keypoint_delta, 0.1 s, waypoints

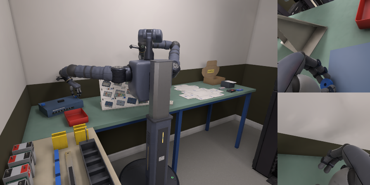R 22 218 1580, 0 100 0, 8 0 100, 30, tips 15 24 124, 24 69 125, 6 69 125, -10 40 66, -21 39 60. L -549 465 1330, 0 100 0, -98 0 21, 14, tips 24 -33 124, 23 -62 125, 5 -62 125, -10 -41 57, -22 -42 52. Base. Camera 547, 0 31 95, 100 -1 0

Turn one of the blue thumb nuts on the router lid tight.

R502500500498500499499501499t499500500r500500499l500500500 L500500499513499496489499503t497494498i499504499m501503499r500500500l500500500 B500500500
